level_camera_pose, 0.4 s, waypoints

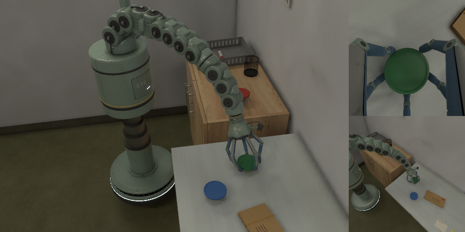R 223 1011 933, 20 90 -38, -97 13 -18, 82, tips 0 -48 191, 48 -16 191, 27 37 191, -28 38 191, -45 -15 192. Camera 1797, -5 62 79, 100 8 0
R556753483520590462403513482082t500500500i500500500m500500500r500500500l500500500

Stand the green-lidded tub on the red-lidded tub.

R556752483520590461403513482065t500512498i483506497m491488497r510486497l517506497
